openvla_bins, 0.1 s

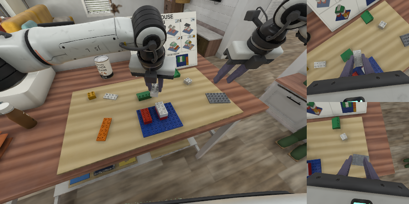R 285 -92 462, -1 37 93, 100 -2 2, 44. L 8 -58 467, 6 32 94, 99 11 -11, 30. Base. Camera 404, 0 -66 -75

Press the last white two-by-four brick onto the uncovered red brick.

128 128 128 128 128 128 88 123 136 120 128 118 118 0 128 128 128
